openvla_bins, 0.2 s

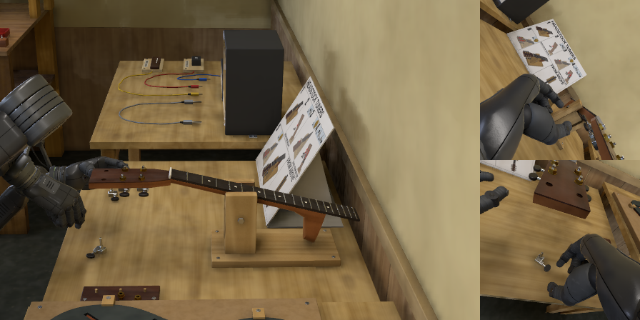R -381 139 1635, 4 78 63, 98 9 -18, 17, tips 16 24 124, 16 69 125, 6 44 73, -10 41 65, -21 39 59. L -287 28 1746, 79 12 -60, -61 30 -74, 14, tips 15 -26 124, 16 -67 125, 7 -43 74, -10 -40 66, -21 -39 60. Base. Camera 865, 2 -92 -39

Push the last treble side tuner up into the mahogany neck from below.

151 143 144 135 149 135 38 128 128 128 128 127 128 128 128 128 128 127 128 128 128 128 129 128 129 128 128 128 38 128 128 128 128 128 128 128 128 128 128 128 128 128 128 128 128 128 128
